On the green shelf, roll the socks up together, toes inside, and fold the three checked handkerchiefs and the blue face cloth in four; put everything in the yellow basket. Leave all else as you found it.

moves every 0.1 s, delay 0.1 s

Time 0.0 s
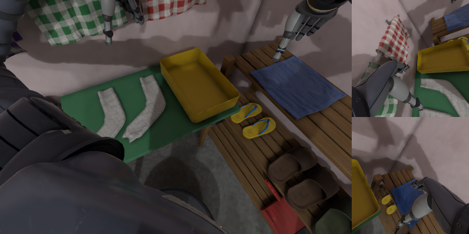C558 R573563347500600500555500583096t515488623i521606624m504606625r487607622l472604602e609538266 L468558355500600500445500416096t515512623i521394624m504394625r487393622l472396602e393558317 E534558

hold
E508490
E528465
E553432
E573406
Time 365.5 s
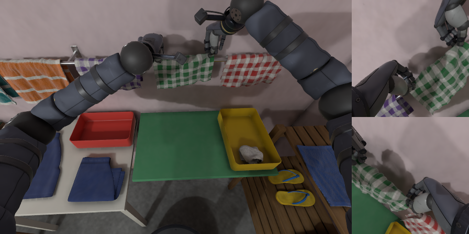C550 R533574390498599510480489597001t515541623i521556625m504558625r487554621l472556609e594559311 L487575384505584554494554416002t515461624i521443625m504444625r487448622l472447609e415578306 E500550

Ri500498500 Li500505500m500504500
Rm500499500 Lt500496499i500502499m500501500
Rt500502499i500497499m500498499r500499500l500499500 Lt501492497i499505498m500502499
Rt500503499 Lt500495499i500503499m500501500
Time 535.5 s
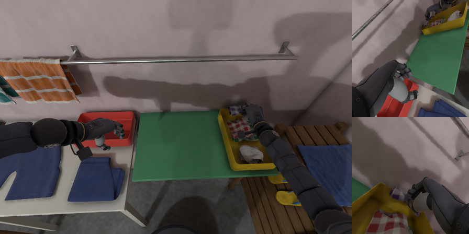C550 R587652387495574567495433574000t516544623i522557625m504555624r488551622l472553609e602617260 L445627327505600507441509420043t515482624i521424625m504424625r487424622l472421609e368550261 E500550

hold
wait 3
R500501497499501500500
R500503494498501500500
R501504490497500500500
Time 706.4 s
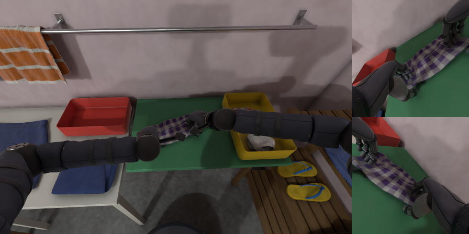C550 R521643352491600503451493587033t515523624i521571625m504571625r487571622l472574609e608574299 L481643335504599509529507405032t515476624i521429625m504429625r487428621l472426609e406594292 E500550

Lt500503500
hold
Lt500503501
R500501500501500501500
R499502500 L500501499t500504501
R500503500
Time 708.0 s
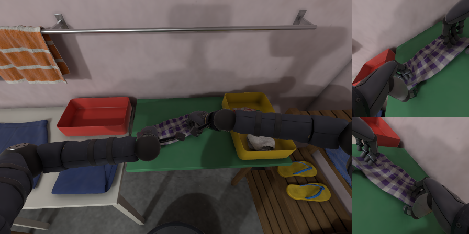C550 R520643353490599503451492587034t515522624i521571625m504571625r487571622l472574609e608574299 L481643335504599509529507405033t515477624i521429625m504429625r487428621l472426609e406594292 E500550

Rt501503500i500498500m500498500r500498500l500498500 Lt500500501i500502500m500502500r500502500l500502500
Rt501505500m501499500r500494500l500494500 L500502500t500496499m500501500r500506500l500506500
R500503501500501500500t501510498i499495499m501498499 L499502500501501500500t501490498i500505499m500502500l500506500
R500503501501501500500t502516496i499493498m500496499r500495500l500495500 L499501501t501484496i500508498m500504499r500505500l500505500
R500502501i500493498m500496499 L499500502501500500500
R500501501501500501500t501512497i500493499m500496499r500498500l500498500 Lt501489497i500505499m500504499r500502500l500502500
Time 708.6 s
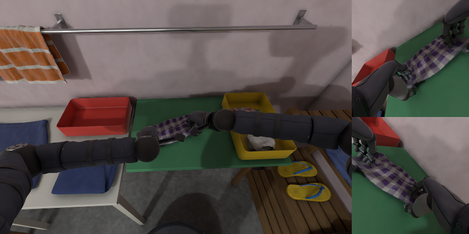C550 R521644353490599504452492587021t516531623i521566624m504568624r487565622l472568609e608575298 L481643335505599510528508404021t516468623i521435624m504431625r487434621l472432609e406594292 E500550

R500500501501500501500m500496499r500498500l500498500 L500500501502500501500t501492497i500505499m500504499r500503500l500503500
R499501501502500501500t500506499i500496500r500498500l500497500 L500501501503500501500t501494499
R499501502502500501500t500504499i500497499m500496500r500497500l500497500 L500501501i499503500m500503500r500503500l500503500
R499502502502501501500t500504499i500496499m500496500r500497500l500497500 L499501501502499501500t500497500i499503500m500503500l500503500
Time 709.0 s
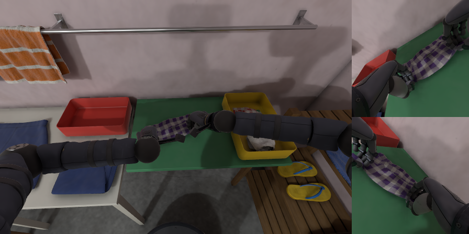C550 R520644353489599506452490587004t517543620i521559623m504563623r487563622l473565609e608576298 L481644336504599512528511405003t517457619i521441623m504436624r487437621l472435609e406594292 E500550

R499502501503501501500r500497500l500497500 L499500502503499501500t500496499i500504500m500503500r500503500l500503500
R500502500503500502500t500504499i500496499r500498500 L500501501503500501500m500503500r500503500l500503500
R500502500503500502500m500498500r500498500l500498500 L500501501504500501500t500495498i500505499m500503500r500503500l500503500
R500502500503500502500t500505499i500496499r500498500l500498500 L500502501504500501500t500494498m500503500r500503500
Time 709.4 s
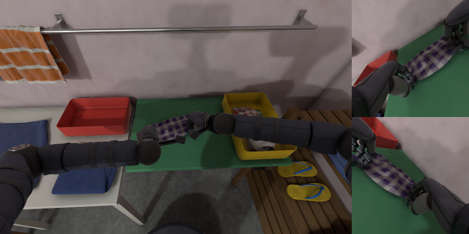C550 R520644354487599510453485587001t517544620i521558623m504560623r488559622l473561609e609578296 L480644337502599516529515405000t517456620i521442624m504440624r487441621l472439609e406595292 E500550

R500502501503500502500i500495499m500497500 L500502501503500501500i499506498l500502500
R499502501503500502500r500498500l500498500 L500502500503500501500t500493498m500502500r500502500
R499501500502500501500t500506498i499494499m500497500 L500502500503500501500i500507498l500502500
R500501499501500501500i499493498r500498500l500498500 Lm500502500
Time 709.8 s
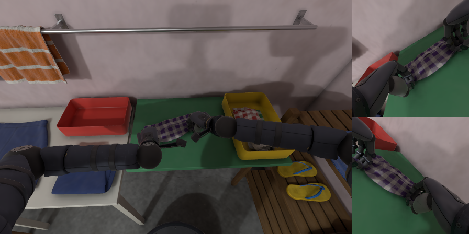C550 R520644355484598515453479586000t517544621i521558624m504559624r488557622l473559609e610580294 L480644337501598522528521406000t516456621i520442624m504442624r487443621l472441609e407596291 E500550

R500502500t500507498m500497500 Lt500493497r500501500
Rt500508497r500498500l500498500 L499502501t500492497i500508497m500503499l500501500
Ri500493497 Lr500501500
Rt500508497i500492498m500497499
Rr500499500l500499500 Lr500501500
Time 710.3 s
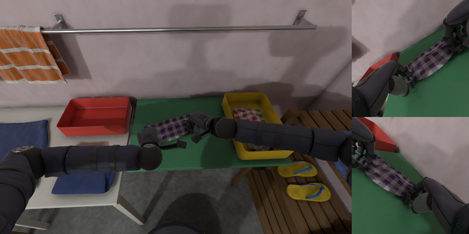C550 R519644354483597516454478586000t517544621i521557625m504557624r488554622l473556609e610581294 L480644338500597523528522407000t517455621i521442625m504443623r487445621l473443609e407596291 E500550

hold
Rt500509496i499491497m501497499r500499500l500499500 Lm500502500
Rr500499500
hold
Rl500499500 Ll500501500
hold
R500499500 L500499500
R500495500t500510497 L500495500
R500492500r500499500 L499492500i499509497
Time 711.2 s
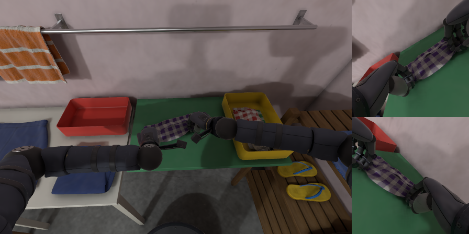C550 R520644354483597516454478586000t517544621i521557625m505555623r488554622l473554609e610581294 L480644337500597523528522407000t517455621i522442625m504443624r487446621l473444609e407596291 E500550

R500490500 L499490500t500492497m500502499
R500489500t501510496i500490497m500498500r500499500l500499500 L500490500
R500490500r500499500 L500491500t500491497r500501500
R500495500m500497499 L500494500
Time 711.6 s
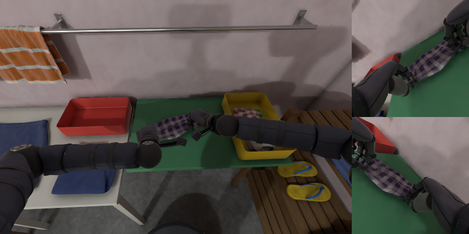C550 R520640354483597516454478586000t516545622i521557625m505555624r488553622l473554609e611579294 L480640337500597523528522407000t517455621i521442625m504444624r487446621l473444609e407595292 E500550

Rt500511496i499489496r500499500l500499500
Rr500499500 Li499510497m500503499l500501500
hold
R500499500m500497499r500499500
R499496501t501511495 L500497501500499500500t501490496r500501500
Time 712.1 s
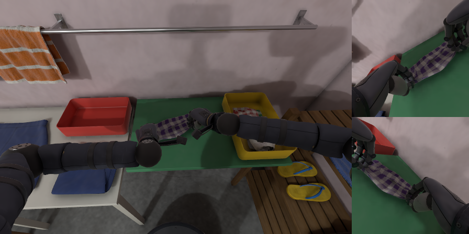C550 R520639354483597516454478586000t516545622i521557626m505554624r488551622l473553609e611578294 L480638337500597523528522407000t516455622i521442625m504444624r487447621l473445609e407594292 E500550

R499493503 L499493502i500510497
R498489505 L497488504500499500500l500501500
R497485506500499499500 L496485505500498499500
R496483507 L496484505i499511496m501503499e498491505
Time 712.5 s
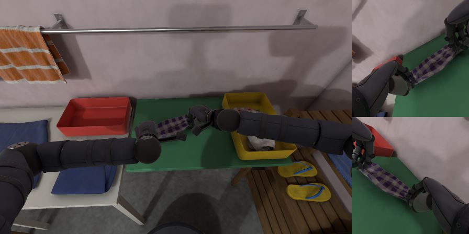C550 R519635356483597516453478586000t516545622i521557626m504554624r488551622l473553609e611576295 L479635339500597523530522407000t516455622i522442626m504445624r487448621l473446609e407593293 E500550

R497484507 L496484506499499500500r500501500e498490506
R497484508499499500500 L496484507499498500500e499491505
R496484509 L496485507
R496485509499499499500 L496485507499498500500
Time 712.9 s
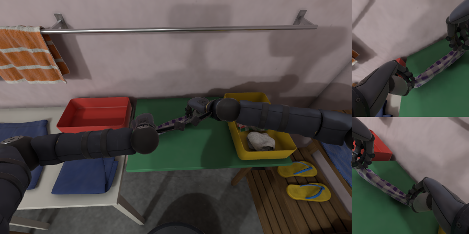C550 R517627359483598515452479585000t516545622i521557626m504554624r488551622l473553609e610572298 L478628341500598522532521408000t516455622i522442626m504445624r487448621l473446609e406590295 E500550

R495486509499498499500 L495486507
R494486510499498499500e494485509 L495485508499499499500
R495486511499499499500 L495486508499499499500
R494485511499499499500 L495486509498498500500
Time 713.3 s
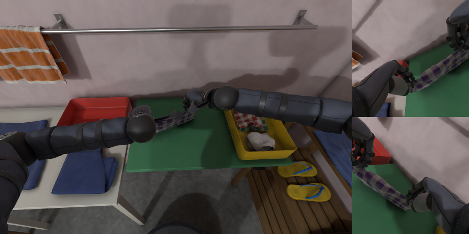C550 R515621364484598513450481584000t516545622i521557626m504554624r488551622l473553609e607566302 L476621345501598520534519408000t516455622i522442626m504445624r487449621l473446609e405587296 E500550

R495486511499498499500 L495486509498498500500
R495486511499498499500 L495486508499499499500
R494487511498498499500 L495487508499499499500
R494486511 L495486508499498500500
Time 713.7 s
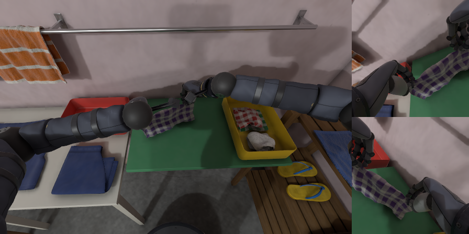C550 R513615368486598510447484583000t516545622i521557626m504554624r488551622l473553609e604561305 L473615348501598518537517408000t516455622i522442626m504445624r487449621l473446609e404584297 E500550

R494486510499499500500 L495486509499498500500e499489505
R496489509499499500500 L497489507
R497492506500499499500 L498492505499499499500
R499495503500499499500 L499496502
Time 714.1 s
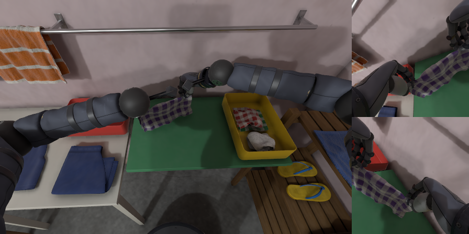C550 R510610373486599508446486583000t516545622i521557626m504554624r488551622l473553609e600557308 L471610352501599517539515409000t516455622i522442626m504445624r487449621l473446609e404580299 E500550

hold
R500500500
hold
hold
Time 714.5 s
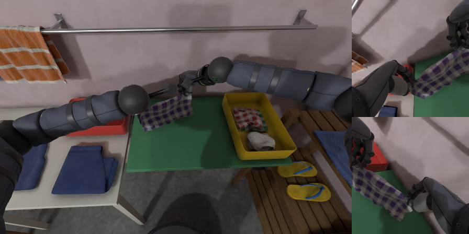C550 R510609373487599508445486582000t516545622i521557626m504554624r488551622l473553609e599556309 L471609352502599516539514409000t516455622i522442626m504445624r487449621l473446609e404579299 E500550

hold
hold
hold
hold
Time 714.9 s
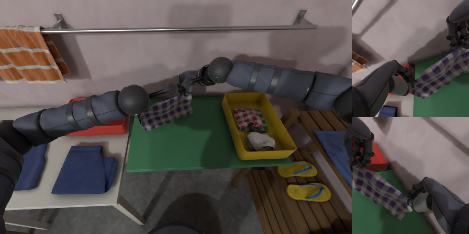C550 R510609373487599508445486582000t516545622i521557626m504554624r488551622l473553609e599556309 L471609352502599516539514409000t516455622i522442626m504445624r487449621l473446609e404579299 E500550

hold
R499503502500500501500 L498502502500500501500
R497506504501499501500 L496505503501500501500
R497509504502499502500 L497509502502499502500
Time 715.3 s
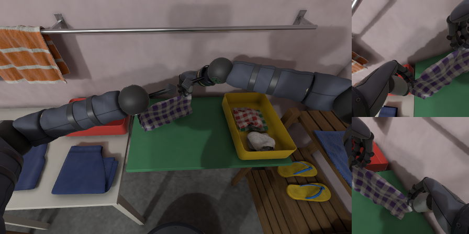C550 R510610374486599508445485582000t516545622i521557626m504554624r488551622l473553609e599557309 L471610353501599516539515409000t516455622i522442626m504445624r487449621l473446609e404579299 E500550

R498511501503499503500 L499511499503499502500
R502512495504499503500 L502513494504499502500
R505513489504500503500 L505513489505499502500
R508513486504501503500e514512489 L508513485505500502500
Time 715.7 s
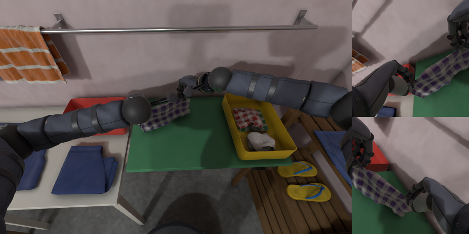C550 R510615373482598513444479580000t516545622i521557626m504554624r488551622l473553609e600561307 L471615351497598521540521411000t516456622i522442626m504445624r487449621l473446609e404582298 E500550

R509513484504500503500 L509513483504500502500
R509515484504500502500 L509514484504500502500
R509515484503501502500 L509515484504500501500
R509515484503501503500 L508515484504499501500
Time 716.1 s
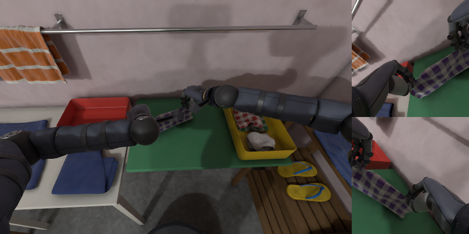C550 R513621367478596519446472579000t516545622i521557626m504554624r488551622l473553609e607567302 L474621345495596528539528412000t516456622i522442626m504445624r487449621l473446609e407587297 E500550

R508516485503500503500 L508516484503499502500
R508516485503500502500 L509516485503500502500e510509500
R509516485504500502500 L508516485504500502500
R509516485504500502500 L508516485504500502500
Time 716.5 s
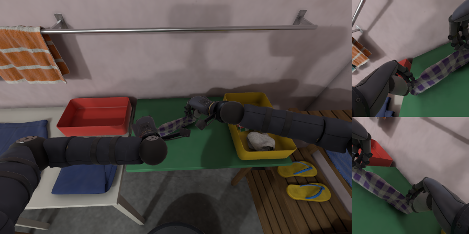C550 R517628360475594524447466578000t516545622i521557626m504554624r488551622l473553609e612575295 L478628338492594533539534414000t516456622i522442626m504445624r487449621l473446609e411592296 E500550

R508516485503500502500 L508516485504499502500
R508516484503500503500 L508515485504499501500
R509515484504501503500 L509515484503500501500
R509514484504501502500 L510514483503500501500e511531478
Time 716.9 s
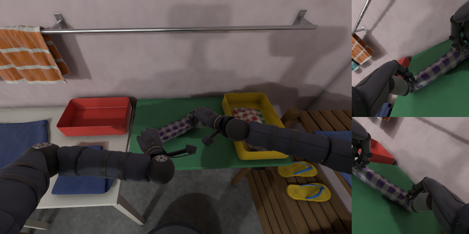C550 R521635353471591529449460576000t516545622i521557626m504554624r488551622l473553609e617583286 L482635332490591539539540417000t516456622i522442626m504445624r487449621l473446609e415598295 E500550

R508513484503500502500 L508513484504500502500e510537469
R507510486502500502500 L506511486503500502500e508526476
R505507490502500501500 L505507490502500501500e506516484
R503504495 Le503508491
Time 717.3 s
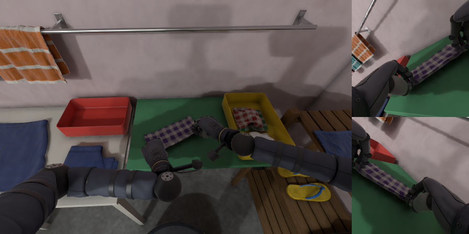C550 R524640347469589533451455575000t516544622i521557626m504554624r488551622l473553609e620589277 L485640325487589543538544419000t516456622i522442626m504445624r487449621l473446609e420610285 E500550

L501501499501500500500
hold
hold
R501501500498500499500 L500500499498500499500t500490496i499510496
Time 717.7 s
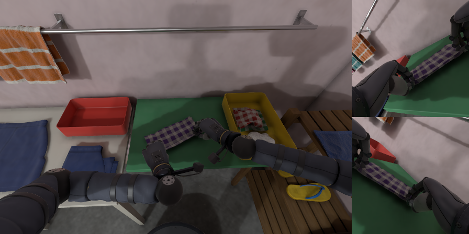C550 R525641346469589533451455574000t516544622i521557626m504554624r488551622l473553609e621590274 L486641324487589544538545419000t516456622i522442626m504445624r487449621l473446609e421612283 E500550

R501502499495500498500t500507497i499492497m500499499r500502500l499502500 L500501499495500498500t500492497i499509497m500502500e498505492
R502502499493500496500t499498501i499498499m500502501r500506500l499505500 L500503498492500496500t500496499i499507498m500501500r500498500l500498500e497509486
R503502498491499494500t499490502i500503500m500506501r500510500l499508500 L500503497490501495500t499505501i499501499m500496501r500493500l500494500e497509485
R503502498491499493500t499487502i500505500m500508501r500508499l500508500 L500502497490501495500t499511502i500496500m500494501r500492500l499491500
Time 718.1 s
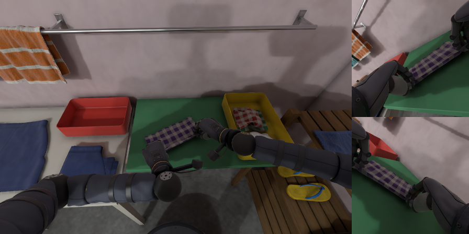C550 R525642346473593526449463578000t516543623i521557625m504555624r488554622l472556609e621587278 L486642324491593536540536416000t516456622i521443626m504445625r487448621l473445609e420614280 E500550

R503502498492499494500i500504500m500505501r500505500 L500502497491500496500t499511502i500497500r500493500l500493500
R502501498493499495500t500492500i500506500m500506500r500506500l500507500e498484514 L501501497492500497500t499512501i500492500m500493500r500492500l500492500
R501500498494500496500t500496500i500504500m500503500l500505500 L501500498494501497500t500506501i500496500m500497500r500495500l500496500
R501499498494500496500t500495500i500506500m500506500r500506500l500506500 L501499498494501497500t500506500i500494500m500494500r500493500l500494500
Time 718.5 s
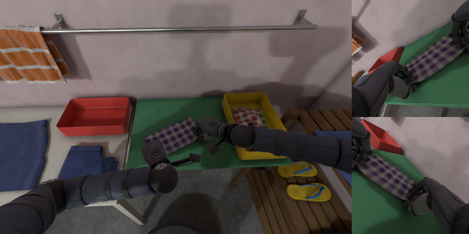C550 R527642344481597515445477580017t515530624i521563625m504563625r488563622l472565610e620579284 L487642322497597523541522411017t515469624i521438625m504437625r487437621l473435609e419616277 E500550

R501499498495499496500m500504500r500504500 L500499498494500498500r500496500
R501499498496499497500t500494500i500505500m500506500r500506500l500506500 L501499498495500498500t500506500i500494500m500494500r500494500l500494500
R501500497496500498500t500496500m500503500r500504500l500504500 L501500497496501498500t500503500i500497500m500497500r500497500l500497500
R501499498497500498500t500494500i500506500m500505500r500506500l500506500 L501500497497500499500t500506500i500494500m500494500r500494500l500494500
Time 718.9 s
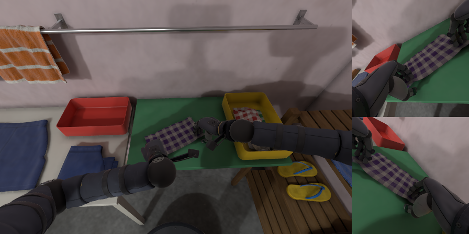C550 R528642343486599507444486581029t515525624i521568625m504569625r487569622l472571610e619575288 L487642321501599515541513410028t515475624i521432625m504431625r487431621l473429609e419616277 E500550

R501498498498500498500t500496500i500504500r500503500l500503500 L501499497498500499500t500504500i500497500m500497500r500497500l500497500
R501498497498500499500t500494500i500506500m500506500r500505500l500506500 L501497498498500499500t500507500i500494500m500494500r500494500l500494500
R502496498498500499500t500496500i500503500m500504500l500503500 L501496498498500499500t500504500i500497500m500497500r500497500l500497500
R502492498t500497500i500503500m500503500r500504500l500503500 L501493498t500504500i500496500m500496500r500496500l500496500
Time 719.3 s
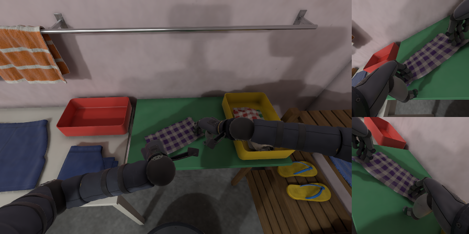C550 R528641342488599504444490582040t515519624i521575625m504574625r487575622l472577610e619573289 L488641319503599512541509409040t515480624i521426625m504426625r487425621l473423609e419616276 E500550

R501489498t500498500i500502500m500502500l500502500 L501490498
R501487498 L500487498
R502485499 L499485499500501500500l500499500e508507492
R503485501500499500500 L497486501500504500500e504507489
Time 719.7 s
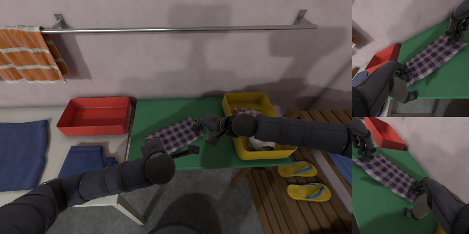C550 R529636341488599503444491582045t515517624i521577625m504577625r487578622l472580610e620571288 L488636319503599511540509409045t515483624i521423625m504423625r487423621l473421609e420616277 E500550

R504485502i500499500m500499500l500499500 L494488501499507501500e493499496
R505485503 L490489504499511501500e482492502
R506485504499499500500t501502500r500499500 L488490506499514500500e475488502
R507485505t500501500 L487491506499514500500e472486500
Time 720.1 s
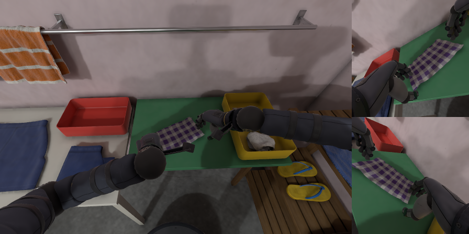C550 R531630342488599503443491581045t515517624i521576625m504576625r487578622l473579610e622567288 L485631320504600509528508404045t515483624i521423625m504423625r487423621l473420609e418616275 E500550

R507485505500499500500l500499500 L487491506500514500500t500498500i500501500m500501500r500501500l500501500
R507486505500498500500i500499500m500499500r500499500 L487491506500515500500t500499500
R507486505m499500500r500499500 L486491507499515500500
R508486506t501505500i500497500m500499500 L486491507499515500500
